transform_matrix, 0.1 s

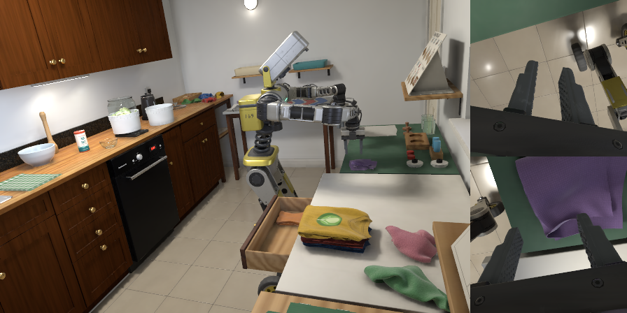R 433 -20 882, 1 0 -100, 100 -7 1, 60. L 376 250 953, 0 0 -100, -59 -81 0, 24. Base. Camera 364 -1817 1501, -28 91 -31, 96 25 -14
right matrix: 0.073 0.997 0.007 0.433 0.997 -0.073 0.002 -0.020 0.003 0.007 -1.000 0.882; gripper: 0.060
left matrix: 0.811 -0.585 0.001 0.376 -0.585 -0.811 0.001 0.250 0.000 -0.001 -1.000 0.953; gripper: 0.024
base: 0.000 0.000 0.000

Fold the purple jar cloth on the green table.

right matrix: -0.010 0.999 0.038 0.429 1.000 0.010 0.004 -0.014 0.004 0.038 -0.999 0.865
left matrix: 0.812 -0.583 -0.001 0.376 -0.583 -0.812 0.001 0.250 -0.001 -0.001 -1.000 0.953
